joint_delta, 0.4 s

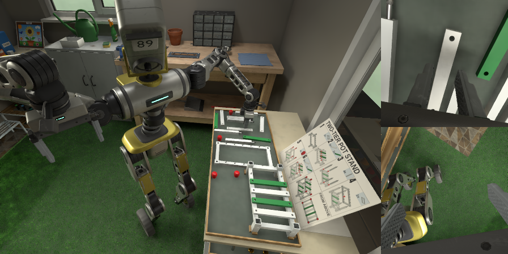R joints 20 129 15 117 -39 102 -149, 247 -319 474, 0 0 -100, 0 -100 0, 110. L joints 93 121 -123 113 75 -63 -138, 161 525 59, 0 0 -100, 72 -69 0, 30. Torso joints 439. Base. Camera 709 -291 844, -61 45 -66, 60 80 -1

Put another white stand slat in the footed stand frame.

R499501501500500500500500 L501489480489496519504500 B500500500
